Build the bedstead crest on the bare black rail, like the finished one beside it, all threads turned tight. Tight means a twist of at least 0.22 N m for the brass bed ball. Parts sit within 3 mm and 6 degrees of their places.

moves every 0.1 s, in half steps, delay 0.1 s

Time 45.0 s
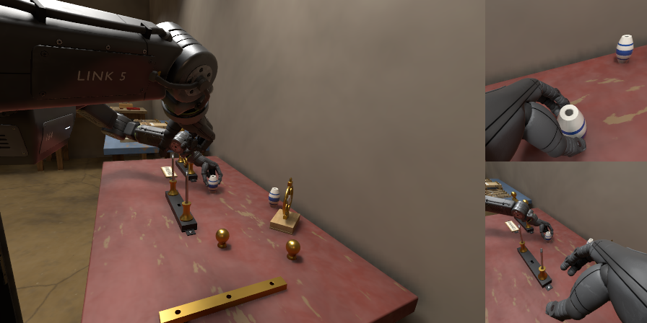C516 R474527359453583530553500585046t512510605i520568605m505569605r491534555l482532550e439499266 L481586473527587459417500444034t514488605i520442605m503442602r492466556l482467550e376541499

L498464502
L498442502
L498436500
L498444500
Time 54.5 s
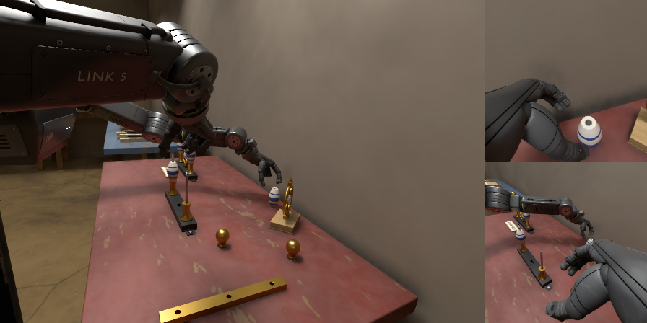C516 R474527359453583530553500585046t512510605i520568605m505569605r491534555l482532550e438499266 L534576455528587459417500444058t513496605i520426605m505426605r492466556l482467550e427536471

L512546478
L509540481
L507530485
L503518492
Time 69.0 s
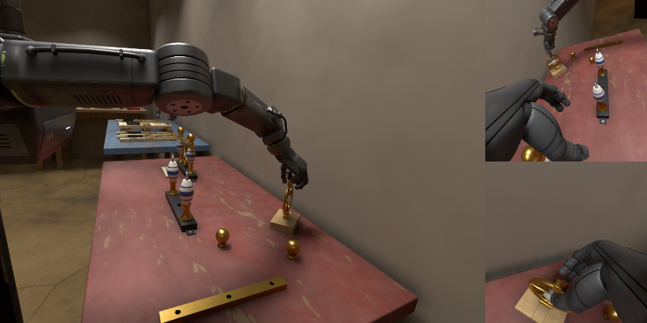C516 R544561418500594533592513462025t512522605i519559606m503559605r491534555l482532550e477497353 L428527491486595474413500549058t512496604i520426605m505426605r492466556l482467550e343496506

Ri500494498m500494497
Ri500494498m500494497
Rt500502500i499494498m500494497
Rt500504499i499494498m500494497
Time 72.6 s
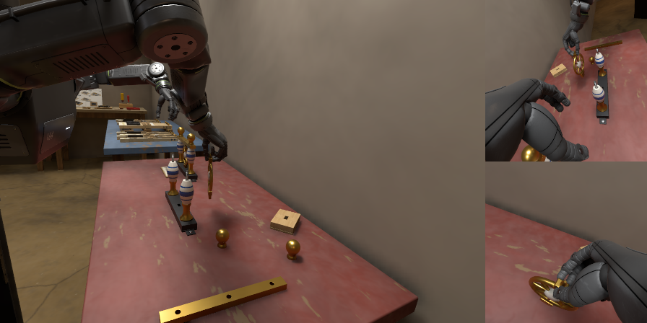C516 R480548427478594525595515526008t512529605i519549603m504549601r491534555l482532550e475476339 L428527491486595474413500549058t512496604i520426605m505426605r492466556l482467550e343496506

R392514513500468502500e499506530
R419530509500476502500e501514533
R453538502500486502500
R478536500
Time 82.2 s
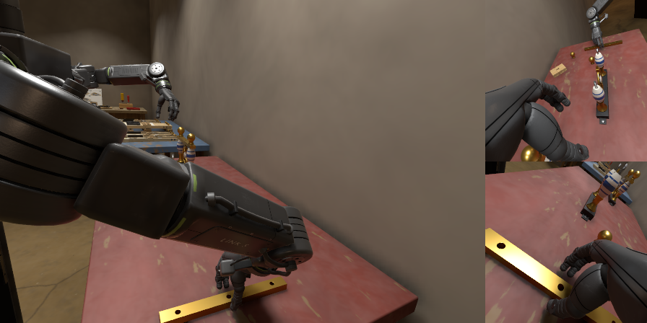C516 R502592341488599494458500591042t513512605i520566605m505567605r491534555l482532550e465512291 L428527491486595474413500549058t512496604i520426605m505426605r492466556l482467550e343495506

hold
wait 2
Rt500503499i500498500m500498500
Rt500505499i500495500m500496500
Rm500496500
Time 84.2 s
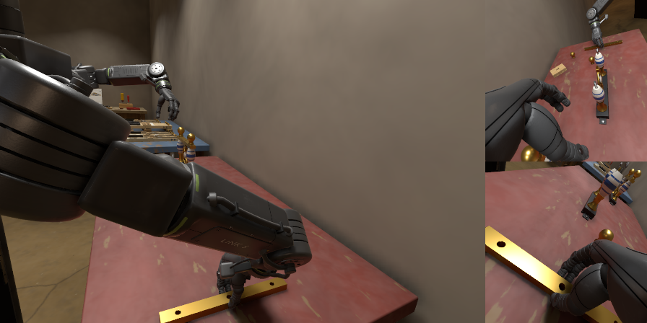C516 R503592341488599494458500591020t513522604i520554605m505554605r492534554l482533548e466512291 L428527491486595474413500549058t512496604i520426605m505426605r492466556l482467550e343496506

R498488500r500500498l501501498
R498476500r500500498
R498452500m499491497r500500498l500500498
R498436500
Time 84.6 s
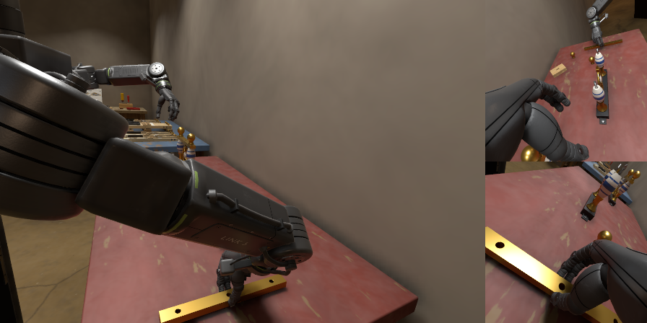C516 R502590341488599494458500591019t513522604i520553605m506554605r492534552l483534546e466511291 L428527491485595474413500549058t512496604i520426605m505426605r492466556l482467550e343496506

R498436500r500500498l500500498
R498448500
hold
R498486500t502517495r500501498l500501499
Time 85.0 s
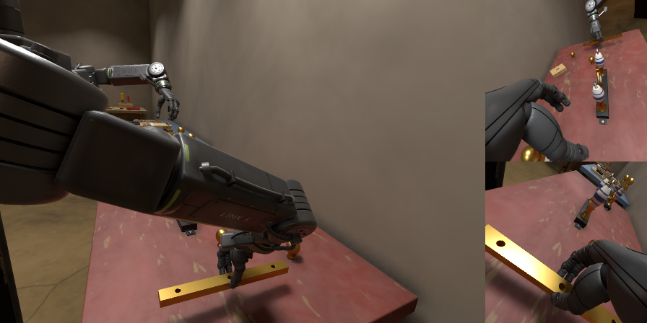C516 R502581341488599494458500591019t513522604i520553605m506554605r492534550l482533544e464507288 L428527491486595474413500549058t512496604i520426605m505426605r492466556l482467550e343496506

R498494500
hold
hold
hold
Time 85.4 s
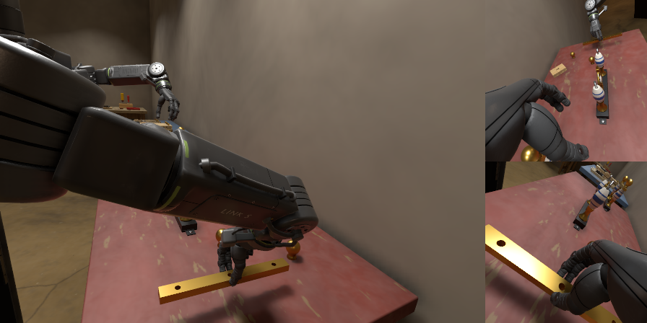C516 R502580341488599494458500591019t513522604i520553605m506554605r492535548l482534544e464507287 L428527491486595474413500549058t512496604i520426605m505426605r492466556l482467550e343496506

Rr500499502l500501499
hold
hold
Rr500499502
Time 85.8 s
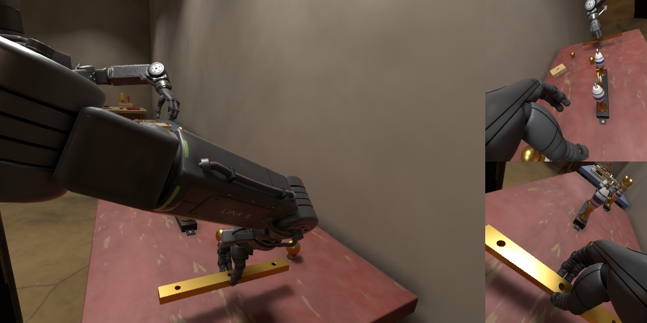C516 R502580341488599494458500591019t513522604i520553605m506554605r492534549l482535543e464507287 L428527491486595474413500549058t512496604i520426605m505426605r492466556l482467550e343496506

hold
Rr500498502
hold
hold
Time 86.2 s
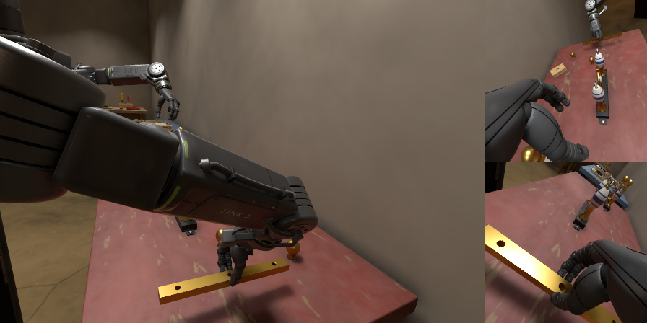C516 R502580341488599494458500591019t513522604i520553605m506554605r492532552l482535543e464507287 L428527491486595474413500549058t512496604i520426605m505426605r492466556l482467550e343496506

hold
R497486506500504500500
R492472511500508500500
R486446524500512500500e492472487
R480422535500518500500
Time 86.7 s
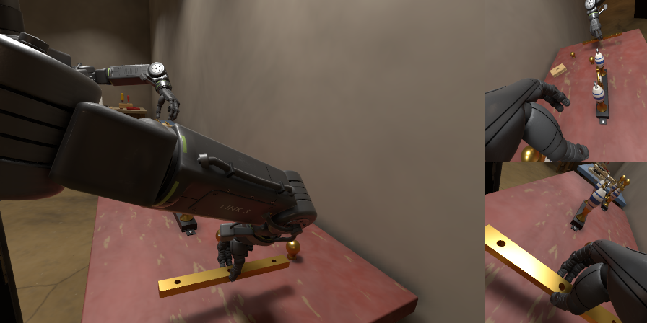C516 R502577343488599495460500592019t513522604i520553605m505554605r492532552l482535543e463506287 L428527491485595474413500549058t512496604i520426605m505426605r492466556l482467550e343496506

R474400544500522498500
R471390552500526500500
R468384556500528500500
R466386561500532500500e487460490
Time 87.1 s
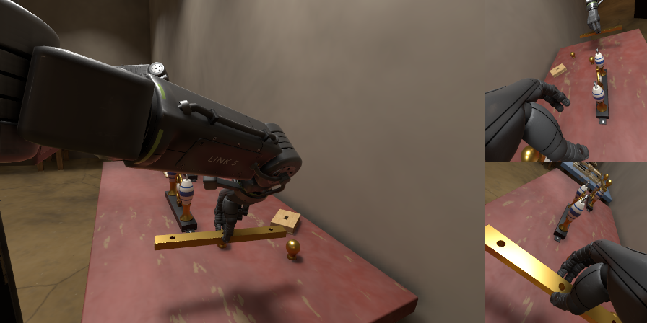C516 R498561351488599496473501596019t513522604i520553605m505554605r492532552l482535543e460500283 L428527491486595474413500549058t512496604i520426605m505426605r492466556l482467550e343496506

R460394570500536500500e489462492
R456408582502542500500e496460501
R448432595502548500500e504460513
R444456606502554500500
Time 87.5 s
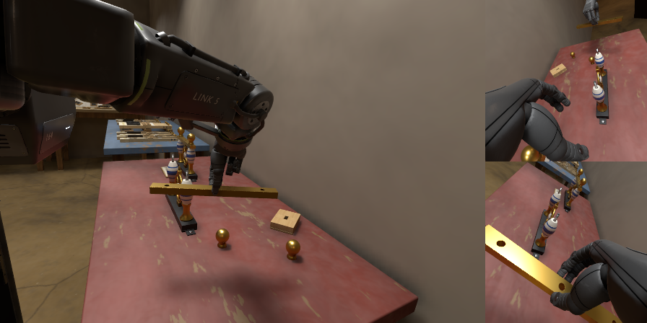C516 R492544363488599498495501600019t513522604i520553605m505554605r492532552l482535543e458493281 L428527491485595474413500549058t512496604i520426605m505426605r492466556l482467550e343496506

R441476614500558500500
R438490615500562498500
R436496617502562498500
R436498617502560498500
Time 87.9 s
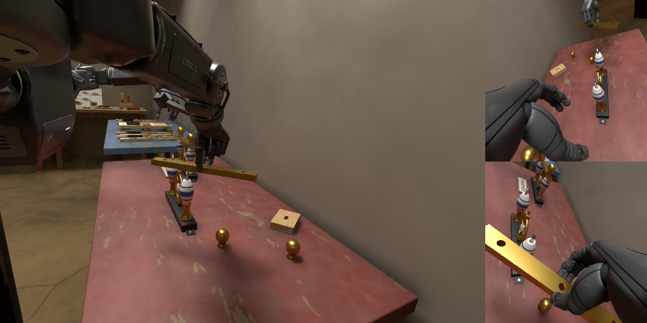C516 R482540383489599501529502596019t513522604i520553605m505554605r492532552l482535543e461485287 L428527491485595474413500549058t512496604i520426605m505426605r492466556l482467550e343496506

R436498619502560498500
R436498619502560498500e547446648
R438498619502562498500e540456665
R438496619502562498500e527466679
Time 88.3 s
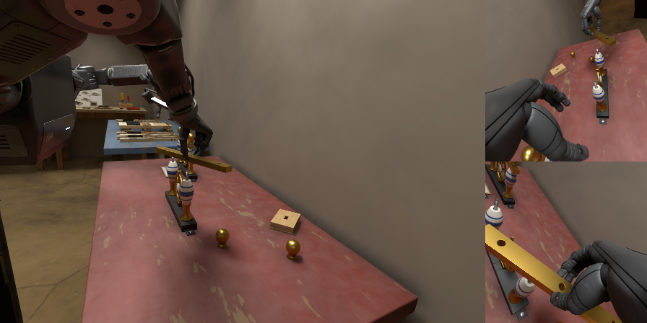C516 R471540403490599504561502579019t513522604i520553605m505554605r492532552l482535543e469474307 L428527491485595474413500549058t512496604i520426605m505426605r492466556l482467550e343496506

R438496619502560498500e512476686
R439500614502556498500e494484682
R448514591502546498500e487498652
R461530564502534498500e489514614
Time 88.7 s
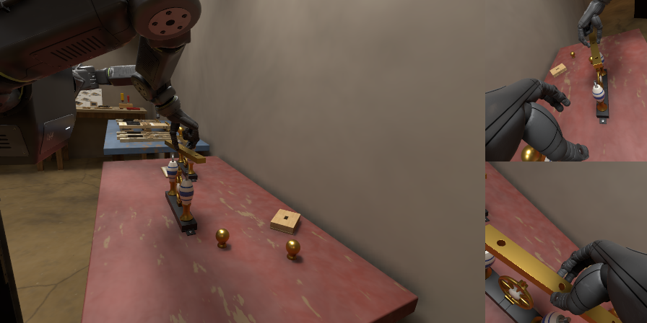C516 R462540424493600507584502554019t513522604i520553605m505553605r492532552l482535543e472469338 L428527491485595474413500549058t512496604i520426605m505426605r492466556l482467550e343496506

R478538535502520500500e494522572
R490536513e500522538
R498524502
hold
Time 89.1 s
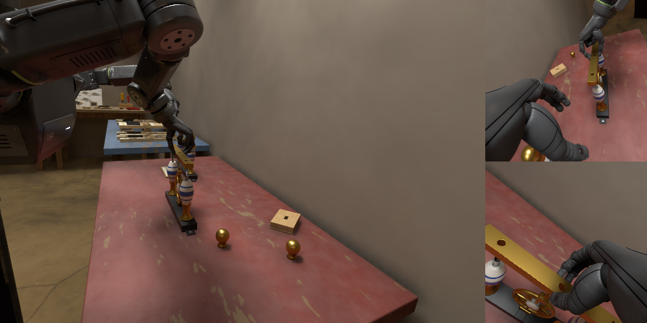C516 R458547430494599509590501544019t513522604i520553605m505553605r492532552l482535543e471472354 L428527491486595474413500549058t512496604i520426605m505426605r492466556l482467550e343496506

hold
hold
L498498498
hold
hold
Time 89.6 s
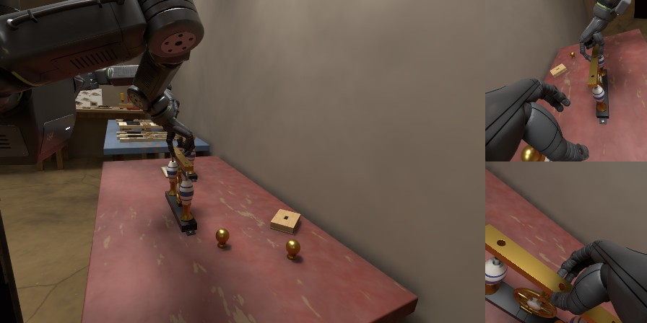C516 R458548431494599509590501544019t513522604i520553605m505553605r492532552l482535543e471473354 L428527491486595474413500549058t512496604i520426605m505426605r492466556l482467550e343496506

hold
R499496496
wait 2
R499502496500498500500
R499508496
R499510496500498498500
R499512496
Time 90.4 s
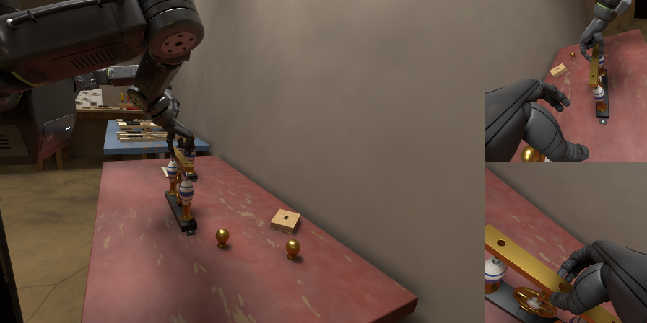C516 R458548430494599509590501544019t513522604i520553605m505553605r492532552l482535543e471473354 L428527491486595474413500549058t512496604i520426605m505426605r492466556l482467550e343496506

R499510496
R498508498
R498504498
hold
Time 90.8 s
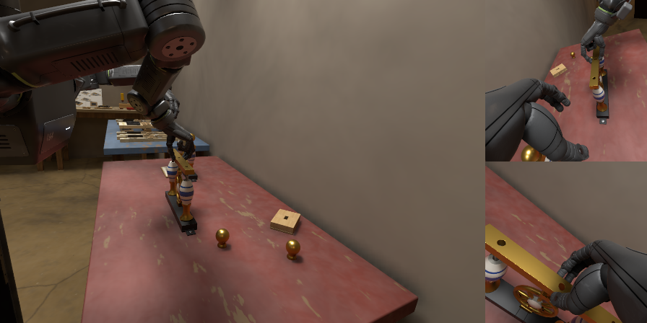C516 R458550430495599509589501545019t513522604i520553605m505553605r492532552l482535543e472474355 L428527491486595474413500549058t512496604i520426605m505426605r492466556l482467550e343496506

hold
hold
R498504498
R498512498502500500500
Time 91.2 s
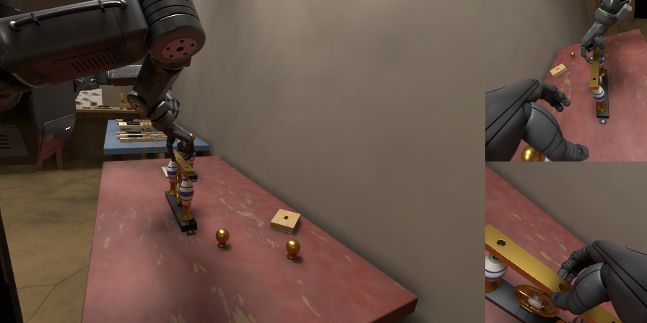C516 R458551430495599509589501545019t513522604i520553605m505553605r492532552l482535543e472475355 L428527491486595474413500549058t512496604i520426605m505426605r492466556l482467550e343496506

R498518498
R498520498
R498522498
R498520498
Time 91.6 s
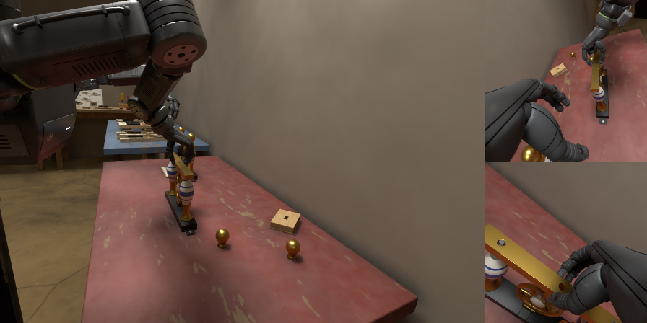C516 R458554430495599509589501545019t513522604i520553605m505553605r492532552l482535543e472477355 L428527491486595474413500549058t512496604i520426605m505426605r492466556l482467550e343496506

hold
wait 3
R500500498t501509498i499496499m500496499r500499501
Rt501500500i500499500m500499500r500500501
Rt500499500i500501500m500501500r500501500
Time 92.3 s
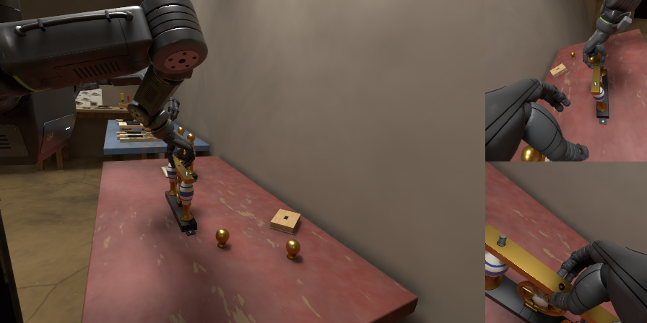C516 R458557430495599509589500545020t513521604i520554605m506554605r492531552l482535543e473479356 L428527491486595474413500549058t512496604i520426605m505426605r492466556l482467550e343496506

Rt500499500i500502500m500502500r500501499
Rt500499500i500503500m500503500
Rt500498500i500503500m500503500
Rt500492500i500508500m500509500r500500501l500499503
Rt499488500i500514500m500514500
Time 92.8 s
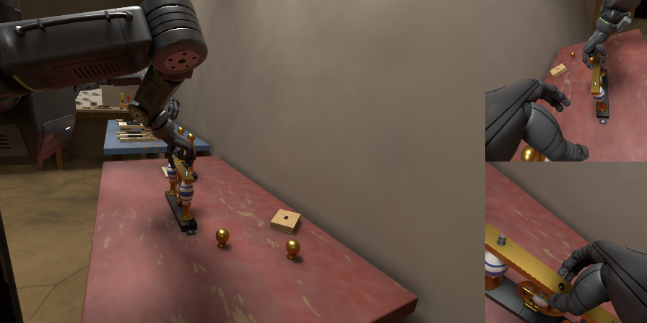C516 R458557430495599509589500545025t513519605i520557605m506557605r492532552l482535543e473479356 L428527491486595474413500549058t512496604i520426605m505426605r492466556l482467550e343496506

Rt499488500i500514500m500514500l501498505
Rr500501501l500500503
hold
Rl500500501
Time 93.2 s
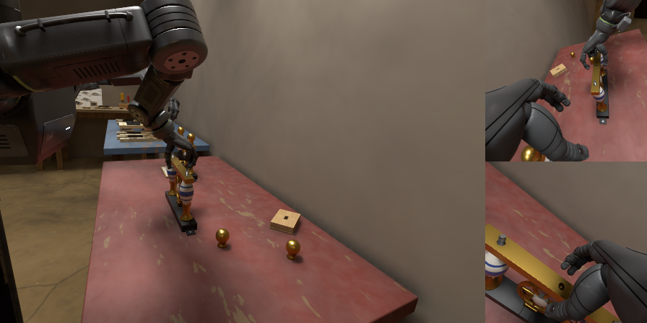C516 R458557430495599509589500545052t512507605i520571605m506571605r492532553l482534547e473479356 L428527491486595474413500549058t512496604i520426605m505426605r492466556l482467550e343496506

Rr499501502l500499502
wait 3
Rl501500501
hold
R498492498
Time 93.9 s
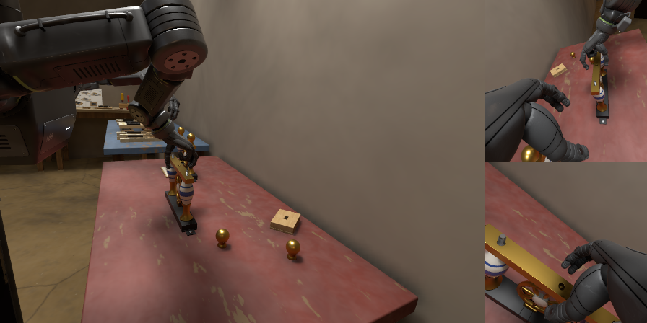C516 R458557430495599509589500545054t512505605i520572605m506572605r491533555l482533550e473479356 L428527491486595474413500549058t512496604i520426605m505426605r492466556l482467550e343496506

R498480498e497484495
R505462493500498502500e495470483
R519442485
R546440469498498502500
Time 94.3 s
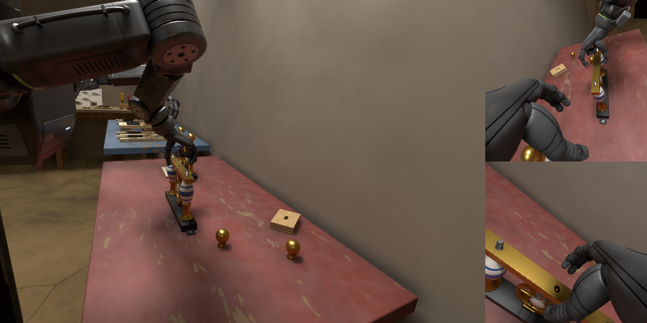C516 R459553430494599509589501545054t512505605i520572605m506572605r491534555l482533550e472477355 L428527491486595474413501549058t512496604i520426605m505426605r492466556l482467550e343496506

R575458454495496503500
R597480441495494503500
R608492435493494505500e509502408
R613498431493496503500e506504414
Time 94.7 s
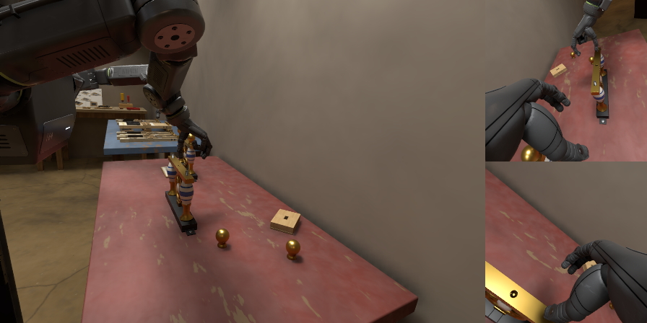C516 R472546423492599507588504547054t512505605i520572605m506572605r491534555l482533550e474473342 L428527491486595474413501549058t512496604i520426605m505426605r492466556l482467550e343496506

R612498433493496503500
R612498433493496503500
R613500431493494505500
R613500431491494505500
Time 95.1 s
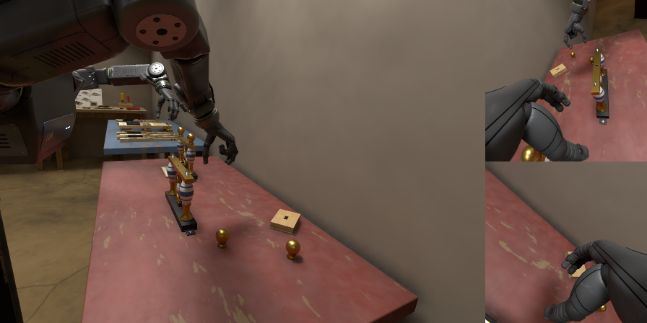C516 R491546411489599502586508550054t512505605i520572605m506572605r491534555l482533550e474474328 L428527491486595474413501549058t512496604i520426605m505426605r492466556l482467550e343496506

R611500431491494503500e499518459
R610502433493494503500e501518472
R610508433493496503500
R608518433493496503500
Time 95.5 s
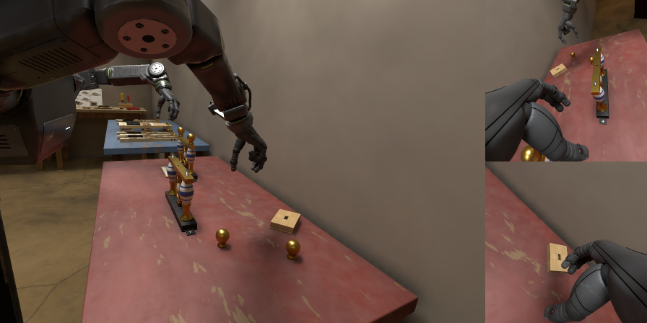C516 R511547400486599497584513552054t512505605i520572605m506572605r491534555l482533550e474478320 L428527491486595474413501549058t512496604i520426605m505426605r492466556l482467550e343496506

R606530434491496503500
R602546438494494501500
R597560441494496501500
R586574447494496501500
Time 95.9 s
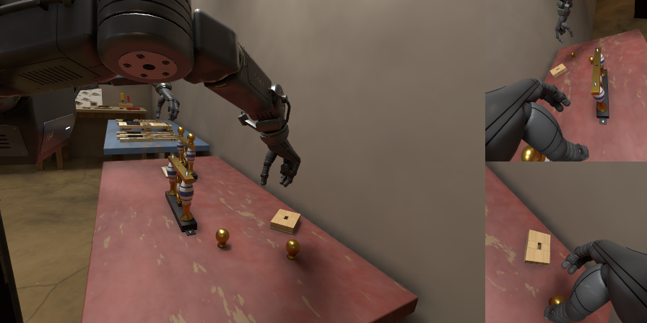C516 R529552389484598493582517554054t512505605i520572605m506572605r491534555l482533550e476485318 L428527491486595474413500549058t512496604i520426605m505426605r492466556l482467550e343496506

R575580454494496501500
R557578463
R537576472e508552526
R519564483e505536521
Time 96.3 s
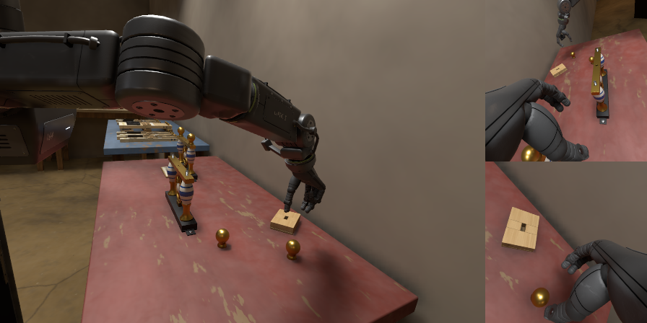C516 R542566381482598490581520555054t512505605i520572605m506572605r491534555l482533550e478496322 L428527491486595474413500549058t512496604i520426605m505426605r492466556l482467550e343496506

R505552493e505530517
R499534496
R496518497
hold
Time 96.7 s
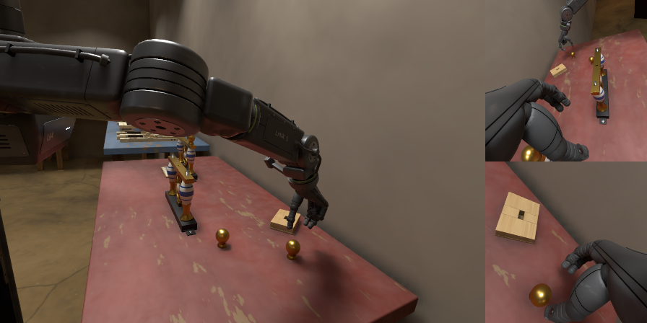C516 R543574380483598489581520555054t512505605i520572605m506572605r491534555l482533550e479501324 L428527491486595474413500549058t512496604i520426605m505426605r492466556l482467550e343496506

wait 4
R498500500
hold
hold
hold
R496506497
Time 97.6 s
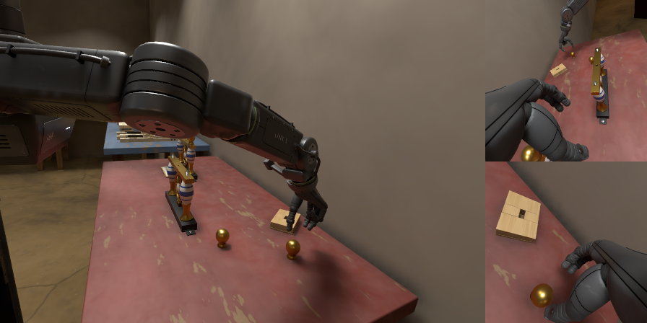C516 R543575380483598489581520555054t512505605i520572605m506572605r491534555l482533550e479502324 L428527491486595474413500549058t512496604i520426605m505426605r492466556l482467550e343496506

R494514497498500500500
R491528494
R489540494
R489546492
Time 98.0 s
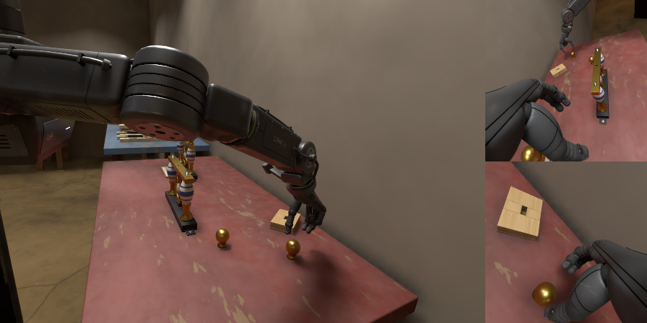C516 R542578380483598489581520555054t512505605i520572605m506572605r491534555l482533550e479503325 L428527491486595474413500549058t512496604i520426605m505426605r492466556l482467550e343496506

R491546492
R491538492
R493530495
hold
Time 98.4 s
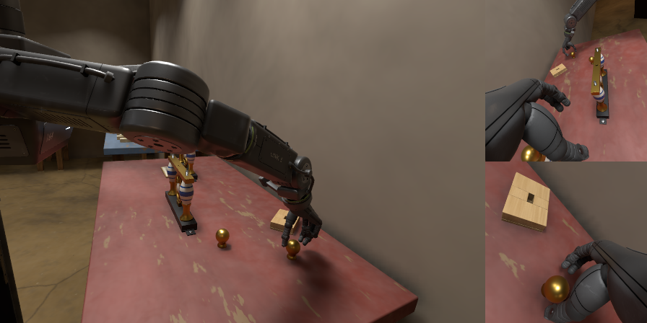C516 R541586379483598488581520555054t512505605i520572605m506572605r491534555l482533550e479507325 L428527491486595474413500549058t512496604i520426605m505426605r492466556l482467550e343496506

R496508497
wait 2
R498498498
hold
Rt500512500i498496500m498496500
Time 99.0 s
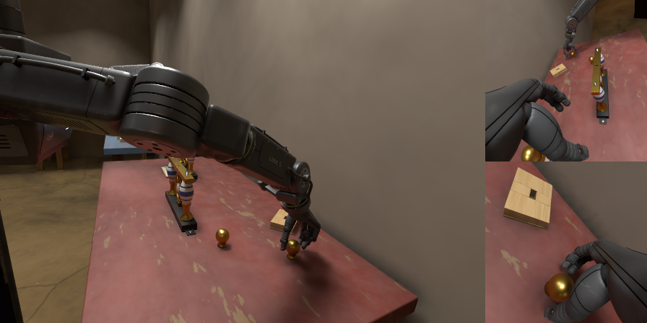C516 R541588379483598488581520555054t512505605i520572605m506572605r491534555l482533550e479508325 L428527491486595474413500549058t512496604i520426605m505426605r492466556l482467550e343496506

Ri500498501m498498501
Ri501494500m498495499
Ri501494500m499495499
Rm499495499
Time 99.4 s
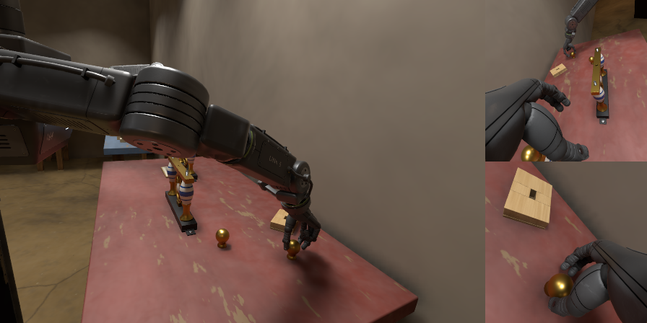C516 R541587379483598488581520555040t512516605i520568605m504568605r491534555l482533550e479508325 L428527491486595474413500549058t512496604i520426605m505426605r492466556l482467550e343496506

Rt501503500i499495500m499495499
Ri499495500m500495499
Rt501502500i499495499m500495499
Ri500495499m500495498
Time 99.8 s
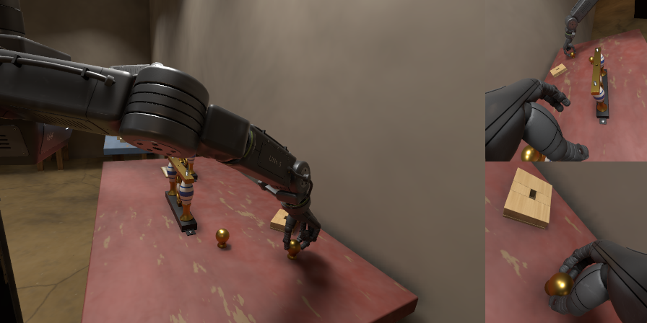C516 R541587379483598488581520555032t513518605i519562605m503562604r491534555l482533550e479508325 L428527491486595474413500549058t512496604i520426605m505426605r492466556l482467550e343496506

Rt500500499i500495499m500495498
Rt499500499i500495499m500495498
Rt499500499i500495499m501495498
Rt499503499i500495499m501495498
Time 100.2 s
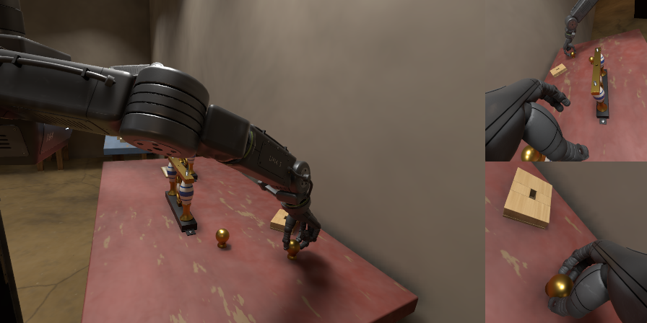C516 R541588379483598488581520555030t512515604i519558604m503558602r491534555l482533550e479508325 L428527491486595474413500549058t512496604i520426605m505426605r492466556l482467550e343496506

Rt500506500i500495499m501495498
R498496498t500509500i499495499m501495498
R498488498
R498474498
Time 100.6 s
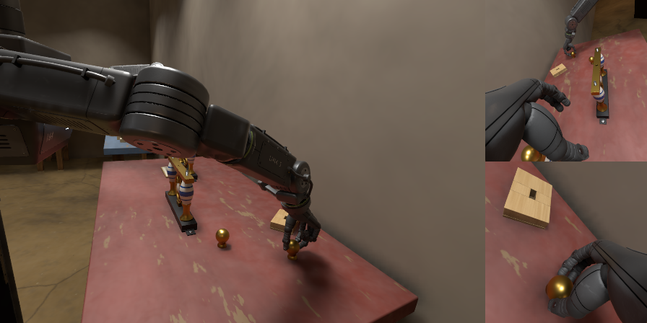C516 R541587379483598488581520555029t512514605i520555604m504556601r491534555l482533550e479508325 L428527491486595474413500549058t512496604i520426605m505426605r492466556l482467550e343496506

R498452498t501506499e501468494
R498438498t502509498
R498438498t503510498
R496452497t502513498
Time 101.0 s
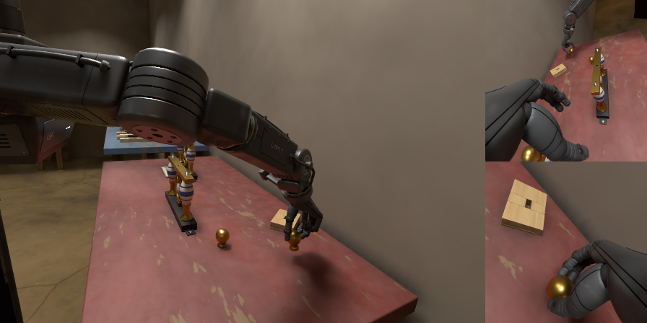C516 R541580379483598489581520555029t513514605i519555604m504555601r491534555l482533550e479504323 L428527491486595474413500549058t512496604i520426605m505426605r492466556l482467550e343495506

R496472497
R498486500t499512498
hold
hold
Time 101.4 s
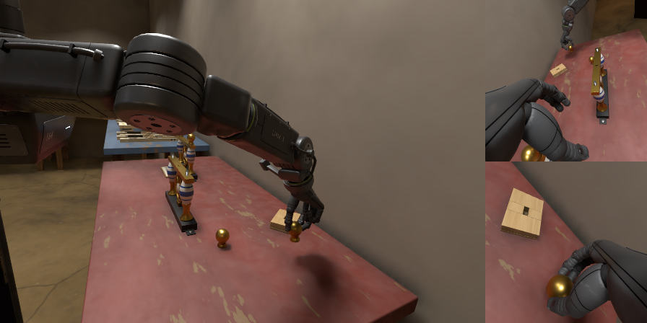C516 R541575379483598489581520555029t513515605i519556604m504556601r491534555l482533550e479500322 L428527491486595474413500549058t512496604i520426605m505426605r492466556l482467550e343495506

hold
R488492502
R474486508
R450472518500500502500
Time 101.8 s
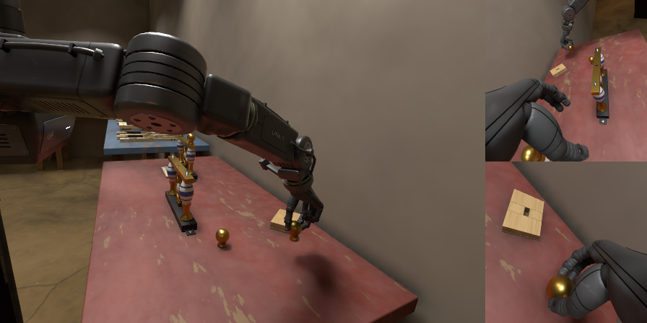C516 R540574379483598489581520555029t512515605i519556604m504556601r491534555l482533550e479500322 L428527491486595474413500549058t512496604i520426605m505426605r492466556l482467550e343495506

R429458527499500504500
R409448536501500504500e491444482
R396442542501500504500
R390440543501500506500
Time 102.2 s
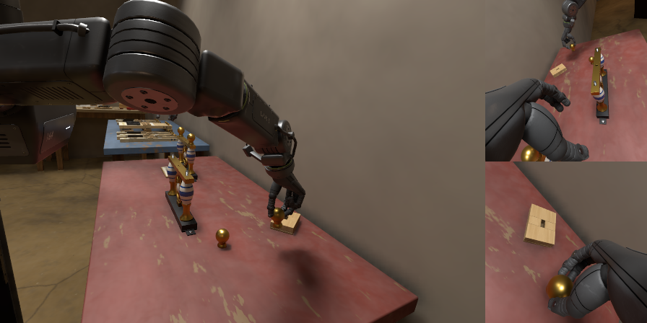C516 R528568384482598489581521555029t512515605i519556604m504556601r491534555l482533550e478493319 L428527491485595474413500549058t512496604i520426605m505426605r492466556l482467550e343495506

R389438545
R389438545499500506500
R389438546499500506500e490450513
R387438546501500508500e489450516
